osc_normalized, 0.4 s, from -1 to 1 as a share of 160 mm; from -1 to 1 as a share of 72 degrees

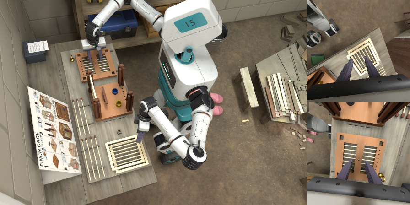R 460 -320 952, 0 0 -100, 100 -1 0, 50. L 362 247 1008, 15 17 -97, 36 91 21, 46. Base. Camera 612 706 2328, -26 -41 -87, -94 32 12

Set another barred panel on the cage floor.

[0.000, 0.000, 0.000, 0.000, 0.000, 0.000, 0.23, -0.156, 0.124, -0.149, -0.107, 0.036, 0.192, 0.29, 0.000, 0.000, 0.000]
